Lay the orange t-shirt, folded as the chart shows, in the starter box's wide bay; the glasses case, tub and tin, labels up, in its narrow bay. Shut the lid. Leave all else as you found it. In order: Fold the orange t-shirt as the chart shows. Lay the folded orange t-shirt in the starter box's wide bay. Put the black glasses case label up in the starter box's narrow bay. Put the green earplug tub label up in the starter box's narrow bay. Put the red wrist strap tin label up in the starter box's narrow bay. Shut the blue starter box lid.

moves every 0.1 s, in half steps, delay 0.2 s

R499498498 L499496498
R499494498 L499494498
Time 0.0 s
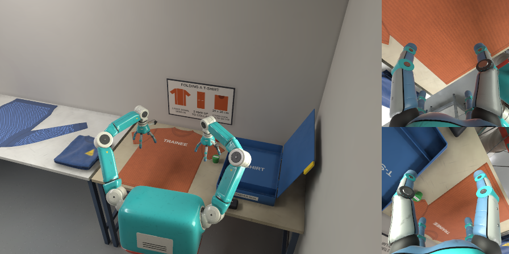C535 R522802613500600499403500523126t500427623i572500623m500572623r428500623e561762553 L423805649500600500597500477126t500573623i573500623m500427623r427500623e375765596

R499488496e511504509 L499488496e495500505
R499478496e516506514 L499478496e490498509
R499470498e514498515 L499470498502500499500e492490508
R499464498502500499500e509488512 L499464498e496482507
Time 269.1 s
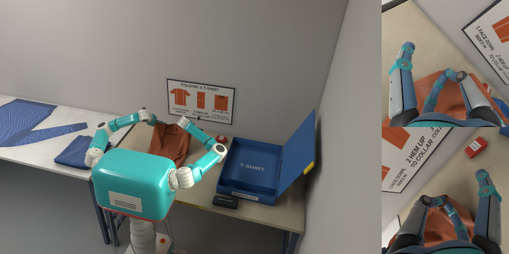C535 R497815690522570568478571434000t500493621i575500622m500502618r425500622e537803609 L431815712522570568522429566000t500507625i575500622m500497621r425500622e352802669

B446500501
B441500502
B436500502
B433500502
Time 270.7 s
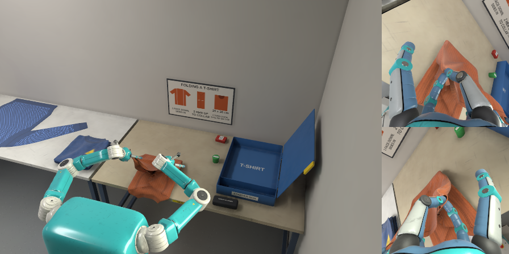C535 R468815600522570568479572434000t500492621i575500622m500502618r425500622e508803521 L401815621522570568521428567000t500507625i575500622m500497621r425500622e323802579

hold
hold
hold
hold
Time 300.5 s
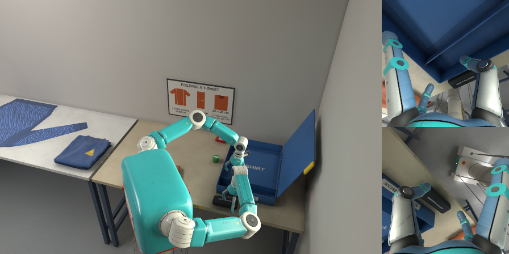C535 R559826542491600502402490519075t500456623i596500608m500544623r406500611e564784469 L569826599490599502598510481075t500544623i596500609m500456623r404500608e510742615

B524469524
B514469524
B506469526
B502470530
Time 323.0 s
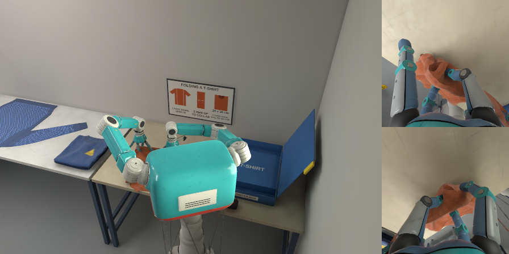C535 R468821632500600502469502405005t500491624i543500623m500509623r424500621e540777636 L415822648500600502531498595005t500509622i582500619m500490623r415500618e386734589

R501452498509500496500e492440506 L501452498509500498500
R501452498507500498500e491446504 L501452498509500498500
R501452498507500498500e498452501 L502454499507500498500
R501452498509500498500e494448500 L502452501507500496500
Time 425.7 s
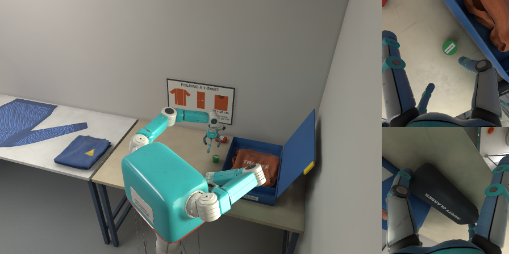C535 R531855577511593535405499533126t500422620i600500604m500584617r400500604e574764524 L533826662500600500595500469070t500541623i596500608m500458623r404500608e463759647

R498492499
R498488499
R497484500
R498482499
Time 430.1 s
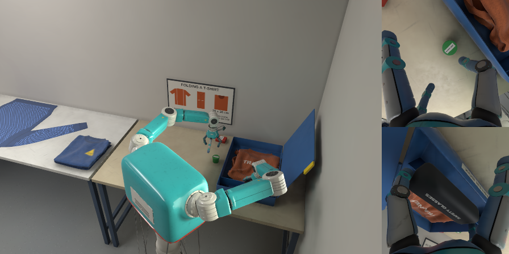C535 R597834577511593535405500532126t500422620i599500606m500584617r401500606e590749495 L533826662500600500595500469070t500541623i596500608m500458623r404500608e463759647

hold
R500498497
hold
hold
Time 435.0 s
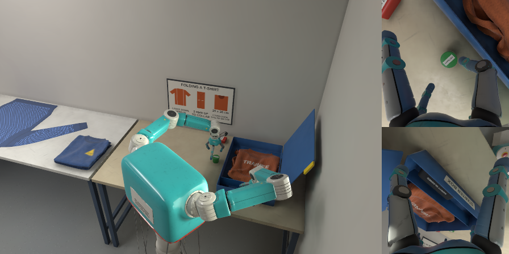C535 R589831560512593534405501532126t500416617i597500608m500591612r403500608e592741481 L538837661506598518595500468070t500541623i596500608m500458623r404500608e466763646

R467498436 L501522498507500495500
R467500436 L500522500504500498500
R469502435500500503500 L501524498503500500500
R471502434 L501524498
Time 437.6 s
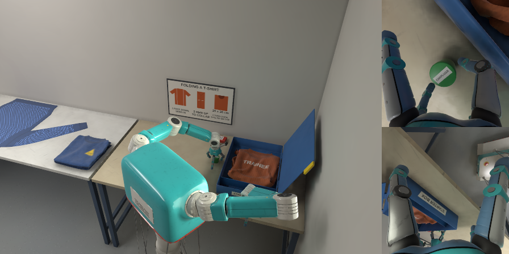C535 R575832531512593534405500532126t500416617i597500608m500591612r403500608e591741457 L540855660508597524595500468062t500537623i596500608m500461623r404500608e470773642

Lm500508502
Lm500510501
Lm500511500
Lm500513498
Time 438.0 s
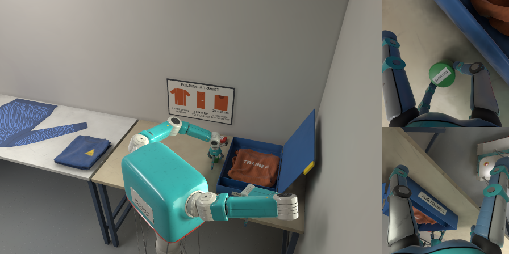C535 R575832531512593534405500532126t500416617i597500608m500591612r403500608e591741457 L540855660508597524595500468046t500528623i596500608m500469627r404500608e470773642

Lm500515497
Lt500496499m500516495
Lt500493498m500517494
Lt500489497m500517494
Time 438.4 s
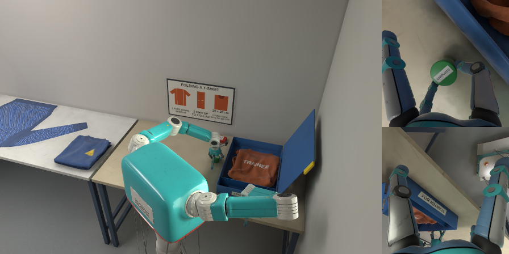C535 R575832531512593534405500532126t500416617i597500608m500591612r403500608e591741457 L540855660508597524595500468042t500532624i596500608m500477627r404500608e470773642

Lt500486495
Re501520490 Lt500483494m500516494
Re502536476
Re502542473
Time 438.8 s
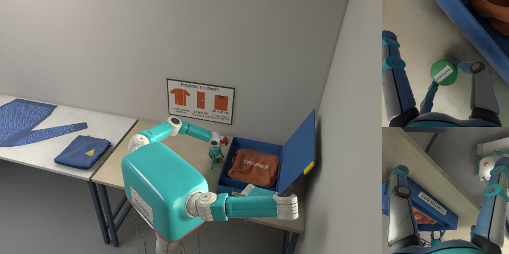C535 R575832531512593534405500532126t500416617i597500608m500591612r403500608e591742456 L540855660508597524595500468039t500529623i596500608m500477627r404500608e470773642

Re501546474 Lt500499500
Re499546476 Lt500500501
Re498544477
Re497546482 Lt500494499
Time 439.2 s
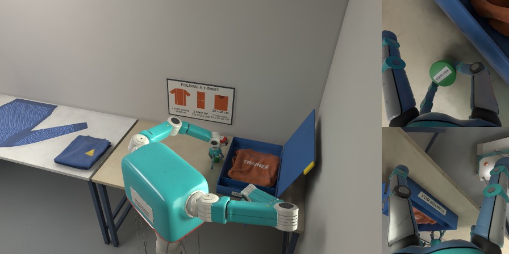C535 R575832531512593534405500532126t500416617i597500608m500591612r403500608e591752450 L540855660508597524595500468040t500532624i596500608m500479627r404500608e470773642

Re494546482 L498496499t500488497
Re494548482 Lt500483495
Re493546486
Re492548488
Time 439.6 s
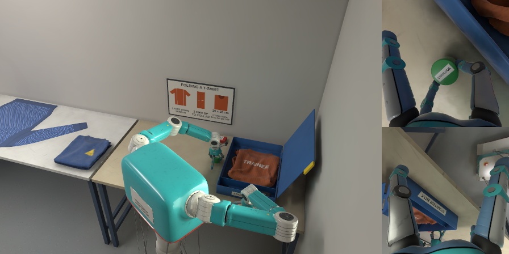C535 R575832531511593534405500532126t500416617i597500608m500591612r403500608e591762446 L540855660508597524595500468039t500532624i596500608m500480626r404500608e470773642

Re489556488 Lt500497499
Re487556487 Lt500497498
R498498499e486556491 Lt500495497
Re485554496 Lt500490496
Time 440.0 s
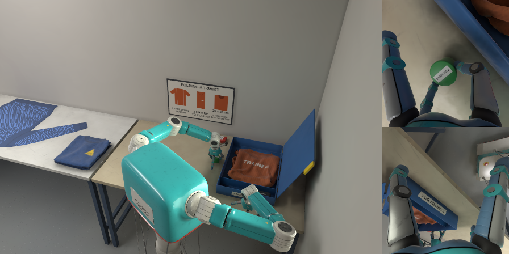C535 R575832531511593534405500532126t500416617i597500608m500591612r403500608e588773443 L540855660508597524595500468040t500532624i596500608m500479627r404500608e470773642

Lt500486495
Lt500483494
hold
hold
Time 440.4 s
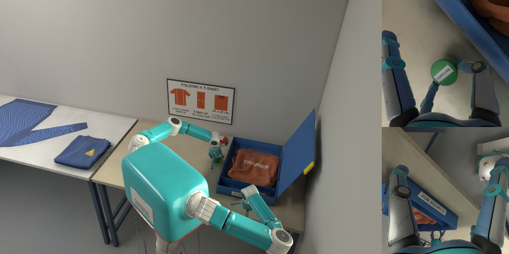C535 R575832531511593534405500532126t500416617i597500608m500591612r403500608e587780442 L540855660508597524595500468039t500530623i596500608m500479627r404500608e470773642

hold
R498498499 L498488499
L498478499
L498466499
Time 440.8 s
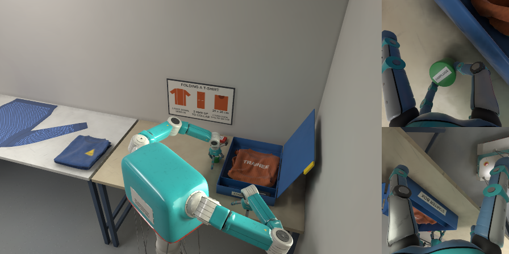C535 R575832531511593535405500532126t500416617i597500608m500591612r403500608e587780442 L540855660508597524595500468039t500528622i596500608m500476627r404500608e470773642

L498454499
L498444499
L497442495
L495440481
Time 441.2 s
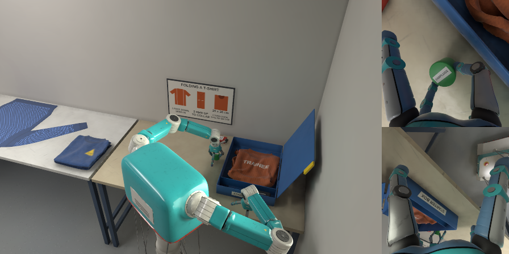C535 R575832531511593535405500532126t500416617i597500608m500591612r403500608e587780442 L540845660508597524595500468039t500528622i596500608m500476627r404500608e468767644

L491442464
L487448447
L486456436
L486472436499498502500
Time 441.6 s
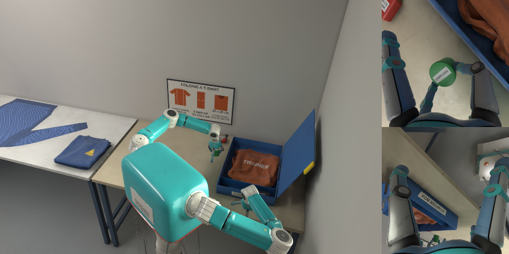C535 R575832531511593535405500532126t500416617i597500608m500591612r403500608e587780442 L539835655508597524595500468039t500528622i596500608m500476627r404500608e466761646

L488486440499496502500
L489496441500496500500
L489498441500494500500
L489498439500494500500
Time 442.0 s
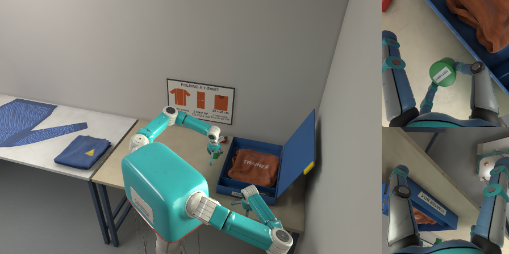C535 R575832531511593535405500532126t500416617i597500608m500591612r403500608e587780442 L536830639508597524595500470039t500528622i596500608m500476627r404500608e465756646

L489498439500494500500
L489498439500494500500
L489498436499494502500
L490496434499494502500e528494482
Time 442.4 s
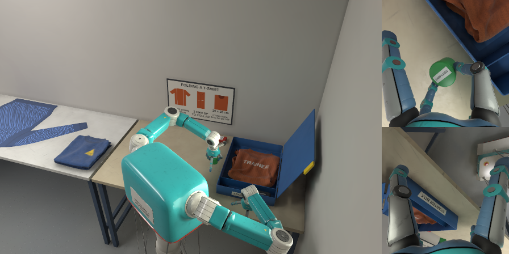C535 R575832531511593535405500532126t500416617i597500608m500591612r403500608e587780442 L534830626507597524597499475039t500528622i596500608m500476627r404500608e468756644

L490496434502494501500
L488498433502494501500
L488500430500494500500
L488498430500494500500
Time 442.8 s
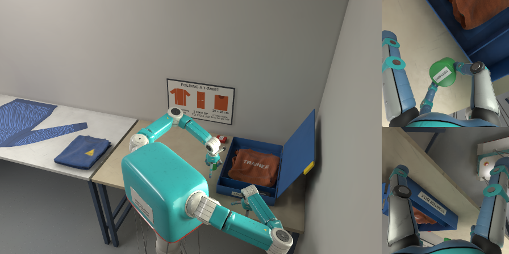C535 R575832531511593535405500532126t500416617i597500608m500591612r403500608e587780442 L532830611505597524598500479039t500528622i596500608m500476627r404500608e474756640

L489498429500494500500
L489496429500494500500
L491496430500494500500
L490498437500494500500
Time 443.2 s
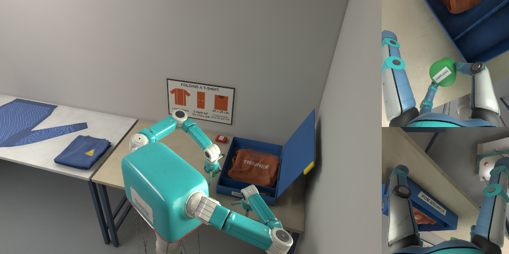C535 R575832531511593535405500532126t500416617i597500608m500591612r403500608e587780442 L529830596504597524599500484039t500528622i596500608m500476627r404500608e481757634

L492498447
L495498462500498500500
L496498476
L497498487
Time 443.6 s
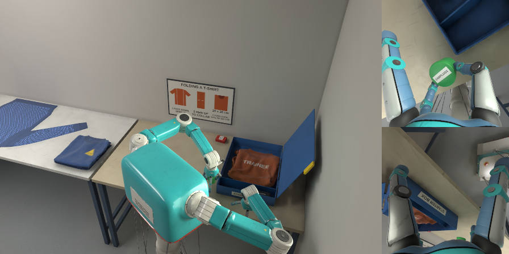C535 R575832531511593535405500532126t500416617i597500608m500591612r403500608e587780442 L528830584503597525599500487039t500528622i596500608m500476627r404500608e487758628

hold
hold
hold
B503500496
B513500483
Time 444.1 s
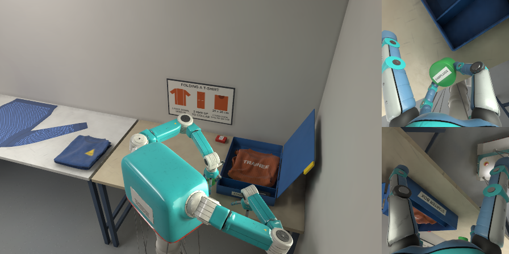C535 R575832531511593535405500532126t500416617i597500608m500591612r403500608e587780442 L528830582503597524599500487039t500528622i596500608m500476627r404500608e488758627

B527499465
B538498449
R506502499 B545498440
B548496437
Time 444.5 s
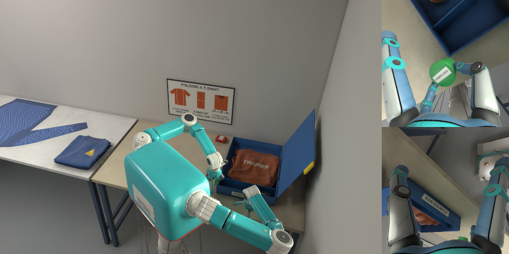C535 R582832528514593534408500538126t500416617i597500608m500591612r403500608e588780438 L538830583505597524598500481039t500528622i596500608m500476627r404500608e506758631

B546494445
B540493462
B529491483
R497494503 B515490504
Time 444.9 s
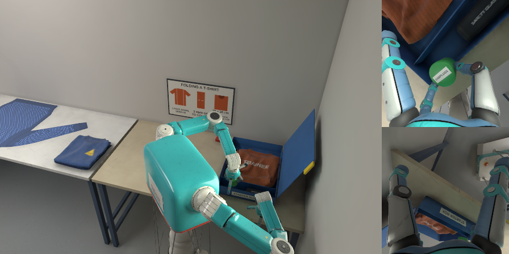C535 R597833516521593530418500557126t500416617i597500608m500591612r403500608e583780426 L567830579510597523592500460039t500528622i596500608m500476627r404500608e544758633

hold
hold
hold
hold
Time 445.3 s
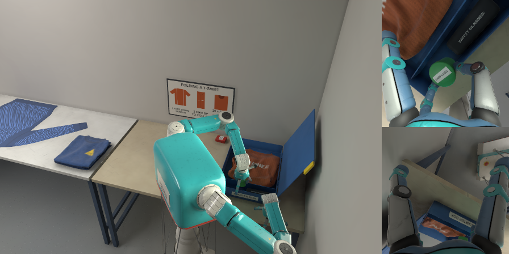C535 R602832517521593530419500559126t500416617i597500608m500591612r403500608e586780428 L572830580510597522591500458039t500528622i596500608m500476627r404500608e548758635

hold
hold
hold
hold
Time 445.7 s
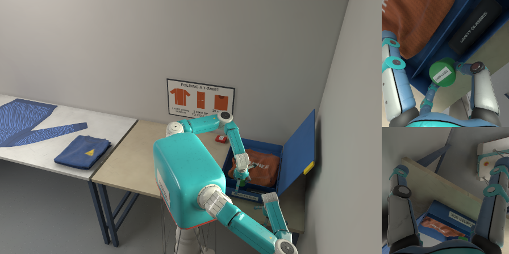C535 R602832517521593530419500558126t500416617i597500608m500591612r403500608e587780429 L572830581510597522591500459039t500528622i596500608m500476627r404500608e547758635

L498498504 B500500500
L497500507500498500500
L496504514500496500500
L497506518500494500500
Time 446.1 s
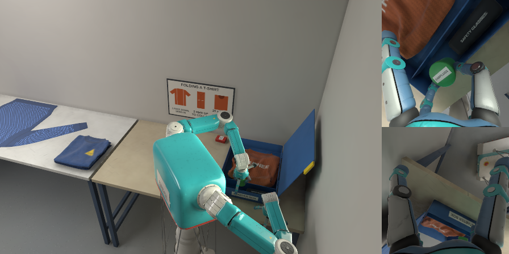C535 R603832517521593530419500558126t500416617i597500608m500591612r403500608e587780429 L572830581510597523591500459039t500528622i596500608m500476627r404500608e547758636

L496510520500492500500
L495514522500490500500
L497516518501492498500
L498518510501494498500
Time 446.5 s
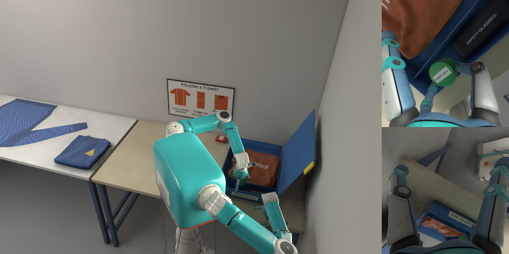C535 R603832517521593530419500558126t500416617i597500608m500591612r403500608e587780429 L572832585509597523593500463039t500528622i596500608m500476627r404500608e546759638

L500520504500496500500
L501522503
L499526502
L499528502
